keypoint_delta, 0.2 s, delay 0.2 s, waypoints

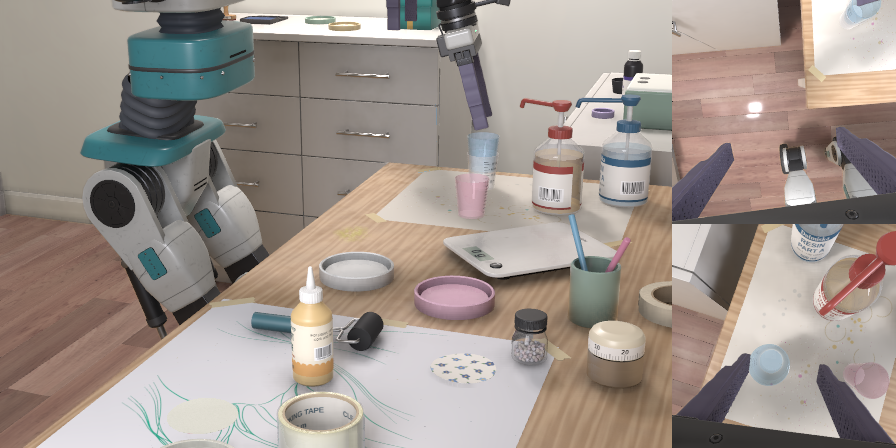R 256 408 1794, 25 97 -5, -21 0 -98, 83. L 129 268 2061, 0 100 0, -31 0 -95, 128. Camera 1297, -1 32 95, 100 2 0

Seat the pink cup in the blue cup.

R474507419501501504497500492 L500500500
